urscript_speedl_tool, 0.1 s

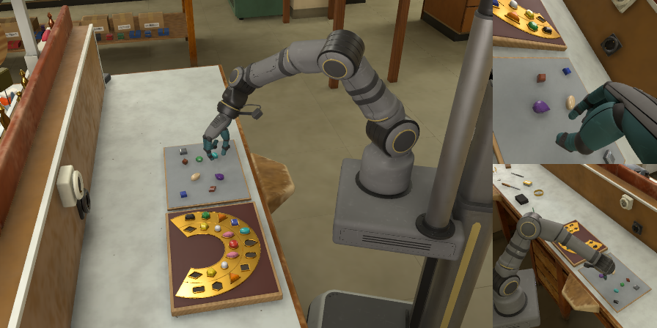R -100 756 1134, 2 100 1, -83 2 -55, 14, tips 13 21 104, 13 58 106, 5 37 62. Base. Camera 808, -1 57 82, 100 3 0

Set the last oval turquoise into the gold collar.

speedl(in_tool([-0.138, -0.057, 0.040, 0.00, 0.00, 0.00]), a=5)
rq_move(211)
set_thumb([0.000, 0.000, 0.000])
set_index([0.000, 0.000, 0.000])
set_middle([0.000, 0.000, 0.000])
set_base([0.000, 0.000, 0.00])
